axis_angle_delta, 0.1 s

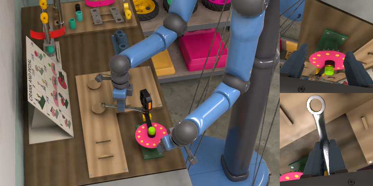R 470 66 941, 0 0 -100, -33 -94 0, 14. L 335 306 951, 10 -47 -87, 98 20 0, 70. Base. Camera 644 1333 2295, -14 -69 -71, -98 20 -1

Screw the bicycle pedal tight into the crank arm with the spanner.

right position: -0.8 -1.8 0.0; rotation: -0.04 0.00 -1.00 11.5; gripper: 0.0
left position: 0.0 0.0 0.0
base: 0.0 0.0 0.0
